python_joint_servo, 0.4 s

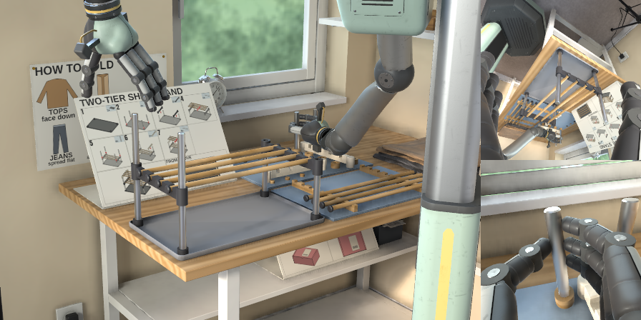R joints -9 16 21 46 33 32 129, 369 -702 105, 67 -74 0, -74 -67 0, 10, tips 0 -18 144, 23 9 147, 0 10 146, -23 11 146. L joints 126 68 -132 108 -71 23 -60, 460 362 404, -4 -26 -96, 99 -14 0, 126, tips 0 76 145, 23 -74 147, 0 -74 147, -23 -74 147. Torso joints 927. Base. Camera -114 1518 666, 28 -92 -29, -96 -29 1
right.servo_j([-0.154, 0.274, 0.368, 0.811, 0.571, 0.566, 2.256])
right.gripper.move(0.010)
right.move_thumb(0.000, -0.018, 0.144)
right.move_index(0.023, 0.009, 0.147)
right.move_middle(0.000, 0.010, 0.146)
right.move_ring(-0.023, 0.011, 0.146)
left.servo_j([2.207, 1.182, -2.309, 1.888, -1.234, 0.405, -1.040])
left.gripper.move(0.126)
left.move_thumb(0.000, 0.076, 0.145)
left.move_index(0.023, -0.074, 0.147)
left.move_middle(0.000, -0.074, 0.147)
left.move_ring(-0.023, -0.074, 0.147)
torso.move(0.927)
base.move(0.000, 0.000, 0.000)

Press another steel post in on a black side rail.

right.servo_j([-0.355, 0.305, 0.291, 1.151, 0.601, 0.375, 2.269])
right.gripper.move(0.000)
right.move_thumb(0.000, 0.012, 0.128)
right.move_index(0.023, -0.008, 0.139)
right.move_middle(0.000, -0.006, 0.139)
right.move_ring(-0.023, -0.006, 0.139)
left.servo_j([2.210, 1.183, -2.308, 1.889, -1.237, 0.406, -1.040])
torso.move(0.926)
